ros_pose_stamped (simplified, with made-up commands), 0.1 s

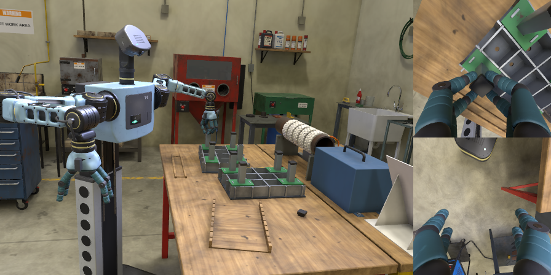R 273 -507 214, 0 0 -100, 91 41 0, 112, tips 19 -64 131, 19 64 131, -19 64 131, -19 -64 131. L 198 624 156, 1 2 -100, 94 -34 0, 12, tips 21 13 130, 19 -16 130, -19 -16 130, -19 15 130. Base. Camera 885 -1162 619, -35 90 -25, 92 38 6
right_pose: {position: {x: 0.2731, y: -0.5073, z: 0.2137}, orientation: {x: -0.544, y: -0.839, z: 0.000, w: 0.000}}
right_gripper: {position: 0.1117}
right_thumb: {thumb_x: 0.0187, thumb_y: -0.0645, thumb_z: 0.1308}
right_index: {index_x: 0.0186, index_y: 0.0642, index_z: 0.1312}
right_middle: {middle_x: -0.0186, middle_y: 0.0639, middle_z: 0.1314}
right_ring: {ring_x: -0.0186, ring_y: -0.0639, ring_z: 0.1311}
left_pose: {position: {x: 0.1979, y: 0.6244, z: 0.1564}, orientation: {x: -0.817, y: -0.576, z: -0.008, w: 0.006}}
left_gripper: {position: 0.0122}
left_thumb: {thumb_x: 0.0207, thumb_y: 0.0126, thumb_z: 0.1295}
left_index: {index_x: 0.0186, index_y: -0.0158, index_z: 0.1305}
left_middle: {middle_x: -0.0186, middle_y: -0.0155, middle_z: 0.1298}
left_ring: {ring_x: -0.0186, ring_y: 0.0149, ring_z: 0.1304}
base: {forward: 0.0000, left: 0.0000, turn_left: 0.000}

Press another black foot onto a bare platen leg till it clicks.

right_pose: {position: {x: 0.2730, y: -0.5073, z: 0.2136}, orientation: {x: -0.544, y: -0.839, z: 0.000, w: 0.001}}
right_thumb: {thumb_x: 0.0187, thumb_y: -0.0648, thumb_z: 0.1307}
right_index: {index_x: 0.0186, index_y: 0.0648, index_z: 0.1311}
right_middle: {middle_x: -0.0186, middle_y: 0.0639, middle_z: 0.1313}
right_ring: {ring_x: -0.0186, ring_y: -0.0641, ring_z: 0.1311}
left_pose: {position: {x: 0.1982, y: 0.6247, z: 0.1811}, orientation: {x: -0.817, y: -0.576, z: -0.008, w: 0.006}}
left_gripper: {position: 0.0280}
left_thumb: {thumb_x: 0.0187, thumb_y: 0.0226, thumb_z: 0.1305}
left_index: {index_x: 0.0186, index_y: -0.0222, index_z: 0.1305}
left_middle: {middle_x: -0.0186, middle_y: -0.0239, middle_z: 0.1306}
left_ring: {ring_x: -0.0186, ring_y: 0.0229, ring_z: 0.1304}
